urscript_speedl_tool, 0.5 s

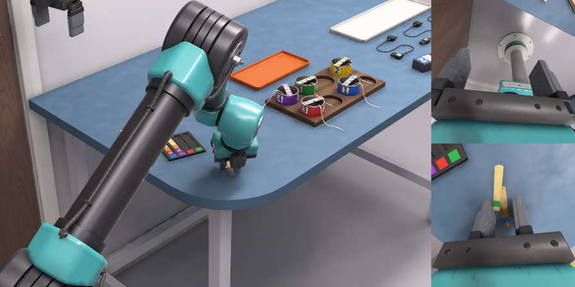R 40 918 1379, -10 87 49, 98 0 21, 29. L -349 641 1512, 0 100 0, 84 0 -55, 94. Camera 943, 0 53 84, 100 -1 0

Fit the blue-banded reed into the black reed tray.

speedl(in_tool([-0.005, -0.001, 0.005, 0.00, 0.00, 0.00]), a=5) # right
rq_move(177) # right
speedl(in_tool([0.000, 0.000, 0.000, 0.00, 0.00, 0.00]), a=5) # left
rq_move(0) # left
